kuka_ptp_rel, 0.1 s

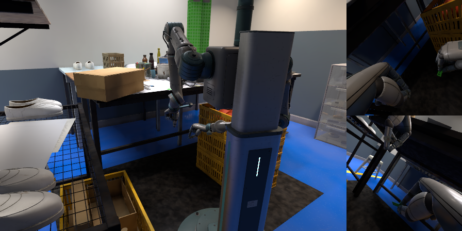R joints 0 21 134 89 -146 -6 -8, 452 67 494, 32 44 -84, 68 51 53, 0, tips 16 43 123, 18 53 120, 7 33 72, -8 28 64, -17 31 56. L joints 125 2 1 133 -13 53 -17, 407 191 603, 0 0 -100, -100 0 0, 0, tips 17 -43 122, 17 -55 120, 6 -35 81, -8 -30 71, -17 -31 63. Torso joints 639. Camera -800 504 1083, 92 -23 -32, -24 -97 1

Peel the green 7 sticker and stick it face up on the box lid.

R: PTP_REL {A1 0.00, A2 0.01, A3 -0.02, A4 -0.02, A5 -0.07, A6 0.05, A7 0.06}
R: GRIP(0.5)
L: PTP_REL {A1 -0.03, A2 -0.02, A3 0.01, A4 0.00, A5 0.00, A6 0.05, A7 -0.01}
